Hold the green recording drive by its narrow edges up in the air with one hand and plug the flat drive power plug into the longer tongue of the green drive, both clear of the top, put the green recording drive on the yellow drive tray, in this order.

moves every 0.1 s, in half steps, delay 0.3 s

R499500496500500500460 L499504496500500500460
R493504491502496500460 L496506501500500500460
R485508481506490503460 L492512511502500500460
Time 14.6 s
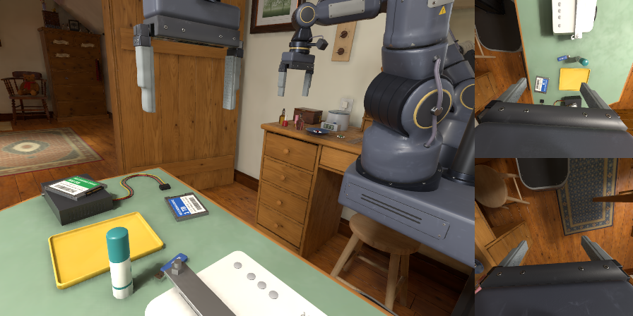C520 R547517465500600500420500440110e618441461 L484514338500600500420500440110e550431351

R469518463509476507500 L484526528504500501460
R452526444514464514460 L475538545504502503460
R440530430517454519462 L468546562504502503472
R435532421517450521500 L465548570506502503500
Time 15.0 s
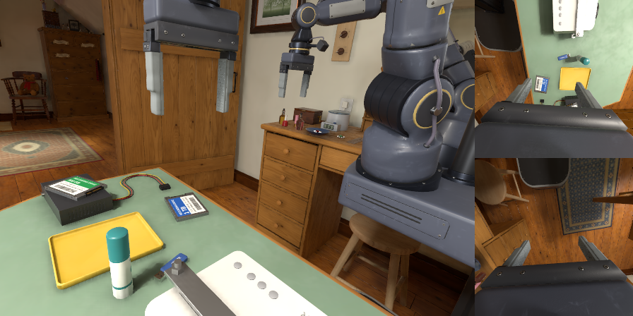C520 R545518463498600503423500436091e617441460 L483516340499600500420500440082e550431351

R433532421515450522500 L463550573506502503500
R432534417513450524500 L462550575505502505500
R432532415510450526500 L462550579505500505500
R432532415506450527500 L462550577506500503500
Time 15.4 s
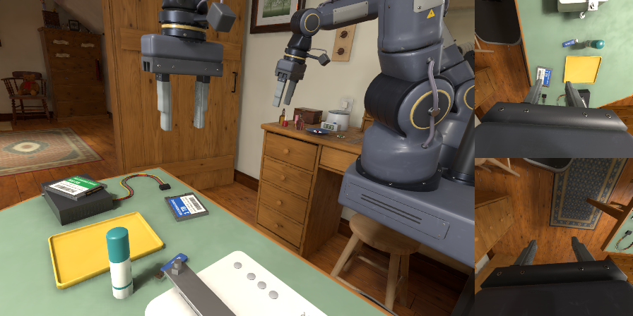C520 R533524448483598511448500415063e612442454 L477525353498600503419500442046e544433350

R432532413504450527500 L463550573506502503500
R432532413504448527500 L465552572506502503500
R435530411500450528500 L468550564505502505500
R435530411496450528500e484522524 L471550560505502505500
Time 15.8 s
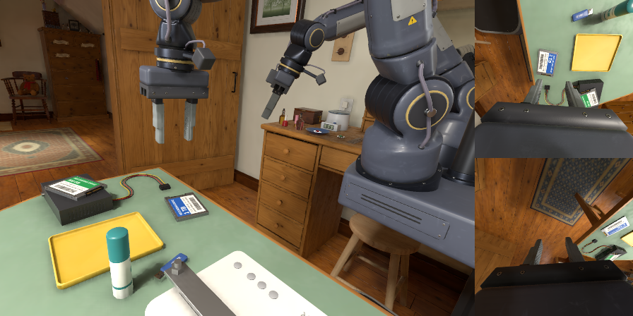C520 R519531431462592507482500402046e605445449 L469536370495600506419500442046e534437351

R435530411494450527500e479534533 L474552553506502503500
R435528411494450527500e474544539 L475554545506502503500
R437528410492450527500 L480556535506500503500
R438528412488452525500 L486554526506500503500
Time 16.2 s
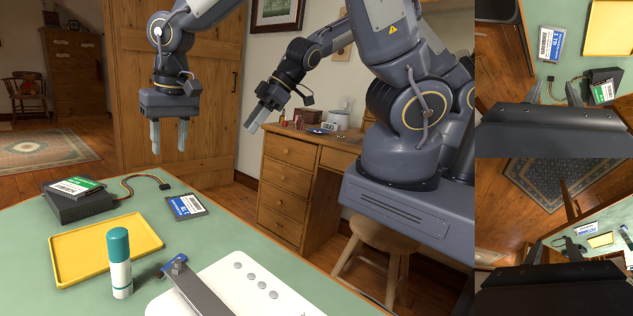C520 R506538413445583489519500402046e596452447 L463546384493599510418500443046e524444354

R448524429489462521500 L492544515504502503500
R462514454492474515500 L495532505504502503500
R478506474495484509500 L498518500
hold
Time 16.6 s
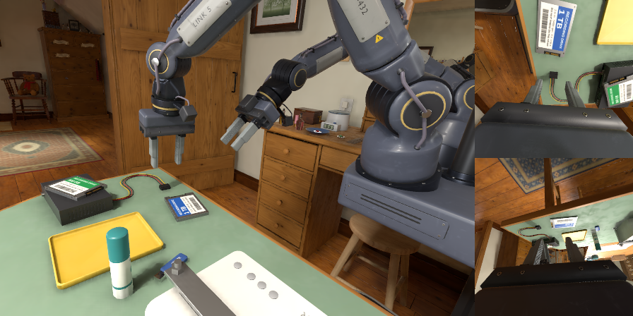C520 R494544394440572464552500414046e586468452 L459557391491599513417500444046e516450357

hold
R496500497
hold
hold
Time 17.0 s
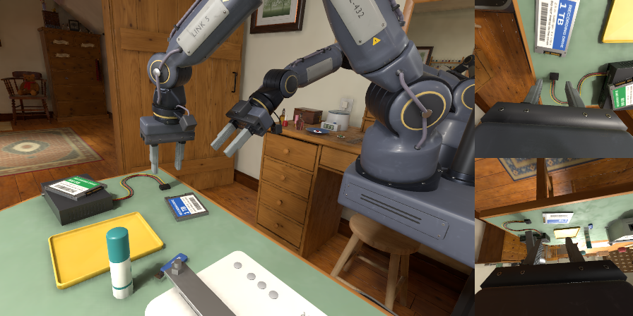C520 R491545390440567456560501420046e581479455 L459560392490598515417500444046e514452357

R494502497 L497502495
R493504495 L495504495
hold
R495502495
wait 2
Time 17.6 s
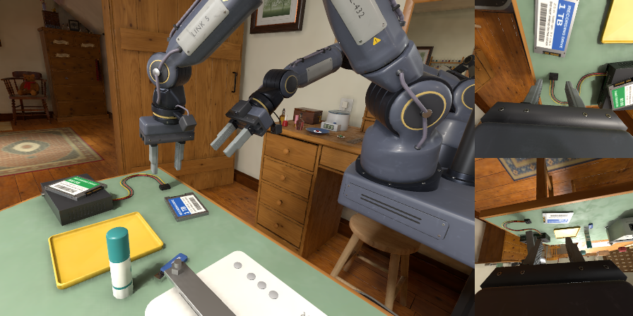C520 R491545390440567456559501420046e581480455 L459560392490598515417500444046e514452357

L498514498
L498528500
L498544500
L496550499
L496546499
